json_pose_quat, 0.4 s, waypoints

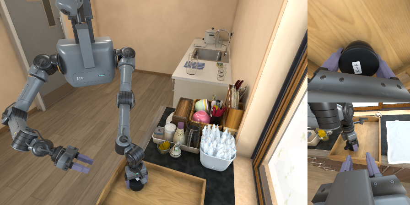R 619 -76 189, 36 81 -47, 92 -38 6, 39. L 661 132 22, 0 0 -100, 0 -100 0, 82. Base. Camera 1220 24 877, -79 28 -54, 33 95 1
{"right": {"position": [0.619, -0.076, 0.189], "rotation": [0.267, -0.703, -0.489, -0.442], "gripper": 0.039}, "left": {"position": [0.661, 0.132, 0.022], "rotation": [0.000, 1.000, 0.000, -0.002], "gripper": 0.082}, "base": [0.000, 0.000, 0.000]}

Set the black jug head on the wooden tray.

{"right": {"position": [0.619, -0.075, 0.189]}, "left": {"position": [0.660, 0.132, 0.021], "gripper": 0.094}, "base": [0.000, 0.000, 0.001]}
